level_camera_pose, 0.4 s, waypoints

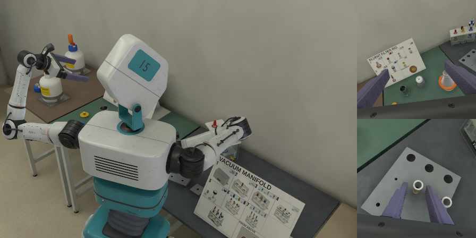R 26 1366 1501, 4 84 54, 100 0 -8, 42. L -442 910 1622, 65 51 57, 55 20 -81, 128. Base. Camera 1416, 1 59 81, 100 -2 0
R507841625504584554600500492042 L390728656565551557555520419128 B500500500

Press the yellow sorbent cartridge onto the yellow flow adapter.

R507842626504584554600500492002
